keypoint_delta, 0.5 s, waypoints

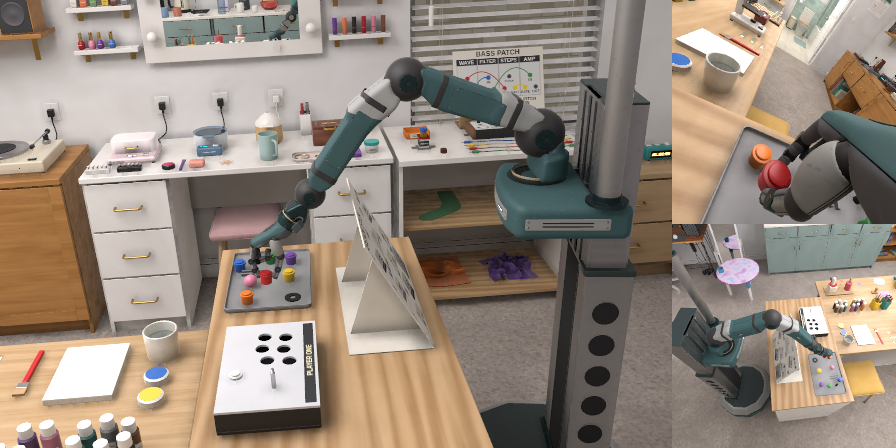R -213 819 1550, -4 99 -17, -98 0 22, 16, tips 15 25 124, 16 68 125, 7 45 63. Base. Camera 899, -2 41 91, 100 5 0

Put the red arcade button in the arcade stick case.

R514470305496500508525500489t501506499i500493499m500500500
